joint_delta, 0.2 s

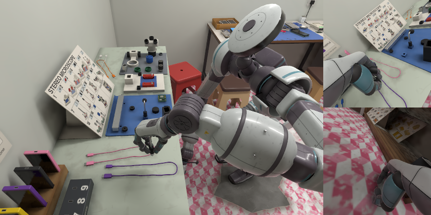R joints 50 25 -64 75 -8 -23 40, 495 -23 6, 0 0 -100, 81 59 -1, 6, tips 24 40 133, 27 77 136, 9 55 93. L joints 157 64 -96 106 102 -65 4, 777 270 914, 0 0 -100, -78 63 0, 6, tips 21 -44 152, 34 -68 154, 8 -71 153. Torso joints 146. Base. Camera 881 694 1478, -24 -72 -65, -95 32 -1

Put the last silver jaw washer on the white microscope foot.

R500494502487495509502501t500500501i500500500m500499501 L500500500500500500500494t500485495i498508497m500511494 B500500500
